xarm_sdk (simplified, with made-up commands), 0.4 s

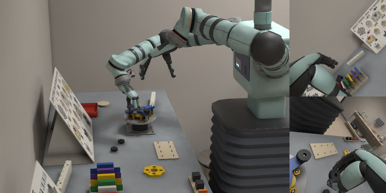R 485 -154 129, -1 -1 -100, -46 89 -1, 21, tips 13 22 104, 18 55 106, 4 57 105. L 437 240 405, 0 0 -100, -100 0 0, 81, tips 13 10 103, 18 -89 104, 3 -90 105. Base. Camera 643 1691 859, -11 -93 -34, -99 11 0
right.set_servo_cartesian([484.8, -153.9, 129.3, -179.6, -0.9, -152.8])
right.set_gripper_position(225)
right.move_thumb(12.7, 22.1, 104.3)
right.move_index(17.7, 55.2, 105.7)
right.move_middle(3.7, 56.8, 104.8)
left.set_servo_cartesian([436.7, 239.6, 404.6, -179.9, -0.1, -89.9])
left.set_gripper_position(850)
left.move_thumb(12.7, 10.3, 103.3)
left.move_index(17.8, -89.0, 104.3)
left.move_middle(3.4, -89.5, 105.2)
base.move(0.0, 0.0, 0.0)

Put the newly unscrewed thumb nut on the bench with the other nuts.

right.set_servo_cartesian([492.0, -83.2, 83.4, -179.6, 0.1, -194.0])
right.set_gripper_position(65)
right.move_thumb(15.0, 32.9, 101.4)
right.move_index(17.4, 46.7, 103.5)
right.move_middle(3.9, 54.0, 104.0)
left.set_servo_cartesian([436.7, 239.7, 404.4, -179.8, 0.0, -89.9])
base.move(0.0, 0.1, 0.0)
